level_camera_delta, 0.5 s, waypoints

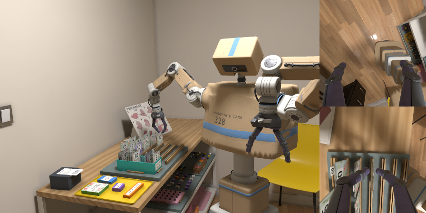R -18 526 1980, 13 98 14, 92 -7 -38, 14, tips 0 -16 145, 0 15 146. L 359 363 997, 0 100 0, -64 0 77, 126, tips 0 75 146, 0 -74 147. Base. Camera 659, -1 18 98, 100 5 0

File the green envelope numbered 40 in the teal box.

R500500500500500500486t500507501i500491500 L500500500500500500500 B500500500
